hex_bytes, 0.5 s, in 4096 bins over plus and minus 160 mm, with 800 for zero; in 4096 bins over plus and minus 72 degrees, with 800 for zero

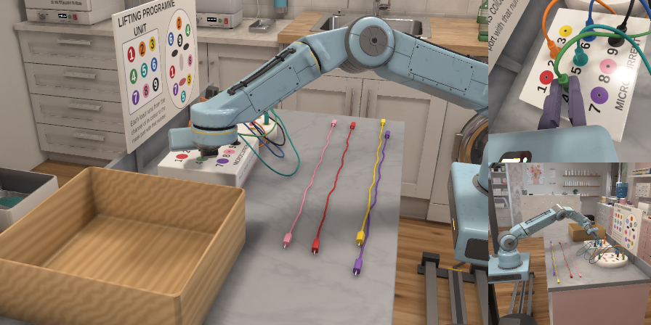R -90 453 1020, -18 57 80, 98 -1 22, 11. Base. Camera 554, 0 44 90, 100 0 0

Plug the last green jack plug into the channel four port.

75080787A800800800FFF800800800
